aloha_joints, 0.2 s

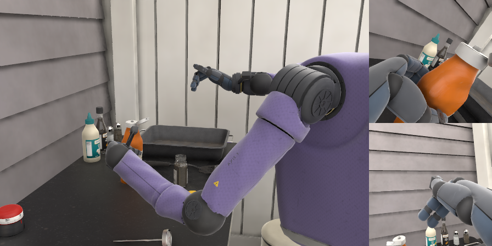R joints 91 4 -87 99 -6 -48 128, 523 211 314, 25 86 -44, 81 6 58, 0, tips 44 84 67, 26 41 107, 7 41 107. L joints 22 34 10 87 79 -45 28, 614 399 115, 44 -82 -37, -88 -47 -1, 43, tips 15 -7 105, 26 -65 107, 7 -65 107. Torso joints 252. Camera -365 842 488, 80 -54 -26, -55 -83 1
[0.376, 0.597, 0.180, 1.522, 1.382, -0.788, 0.481, 0.52, 0.015, -0.007, 0.105, 0.026, -0.065, 0.107, 0.007, -0.065, 0.107, 1.581, 0.066, -1.520, 1.719, -0.104, -0.835, 2.240, 0.00, 0.044, 0.084, 0.067, 0.026, 0.041, 0.107, 0.007, 0.041, 0.107, 0.252]

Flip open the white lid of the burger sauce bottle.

[0.368, 0.578, 0.183, 1.503, 1.395, -0.768, 0.445, 0.34, 0.021, -0.039, 0.099, 0.026, -0.045, 0.100, 0.007, -0.054, 0.104, 1.580, 0.066, -1.520, 1.720, -0.105, -0.836, 2.240, 0.00, 0.044, 0.084, 0.067, 0.026, 0.040, 0.107, 0.007, 0.041, 0.107, 0.252]
